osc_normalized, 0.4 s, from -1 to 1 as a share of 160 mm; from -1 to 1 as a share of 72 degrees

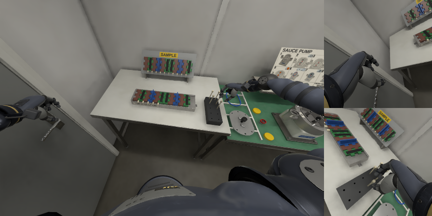R 514 -492 159, -3 18 -98, 99 17 0, 22, tips 15 28 125, 23 65 126, 6 65 126, -10 40 66, -21 39 59. L 479 375 286, 26 0 -97, -97 0 -26, 29, tips 15 -17 125, 15 -77 125, 6 -44 74, -10 -40 66, -22 -39 60. Base. Head -11 52. Camera 124 -15 664, 60 -12 -79, -19 -98 0

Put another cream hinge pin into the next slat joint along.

[0.002, -0.003, -0.056, 0.000, 0.000, 0.000, 0.53, 0.000, 0.000, 0.000, 0.000, 0.000, 0.000, 0.000, 0.000, 0.000, 0.000, 0.000, 0.000, 0.000, 0.000, 0.000, 0.000, 0.000, 0.000, 0.000, 0.000, 0.000, 0.41, 0.000, 0.000, 0.000, 0.000, 0.000, 0.000, 0.000, 0.000, 0.000, 0.000, 0.000, 0.000, 0.000, 0.000, 0.000, 0.000, 0.000, 0.000, 0.000, 0.000]
